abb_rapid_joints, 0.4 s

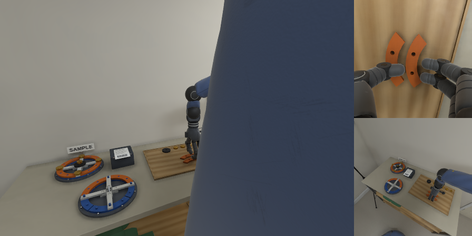R joints 100 43 -124 105 -62 1 -19, 726 -295 34, -1 0 -100, -98 18 1, 29, tips 0 -27 159, 15 25 160, -15 25 160. Torso joints 815. Base. Camera 64 229 491, 82 -51 -26, -53 -85 -1
MoveAbsJ [100.4,42.6,-124.4,104.8,-62.3,0.8,-19.4], vmax, fine, tool0;
g_MoveTo 29.4;
Set_thumb [0.0,-26.9,158.8];
Set_index [15.2,25.0,160.3];
Set_middle [-15.2,25.1,160.4];
Set_torso [815.5];
Set_base [0.0,0.0,0.0];

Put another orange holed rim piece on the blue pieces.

MoveAbsJ [100.2,42.8,-124.4,105.0,-62.0,0.2,-19.4], vmax, fine, tool0;
g_MoveTo 29.8;
Set_thumb [0.0,-27.1,158.8];
Set_index [15.2,25.1,160.2];
Set_middle [-15.2,24.6,160.3];
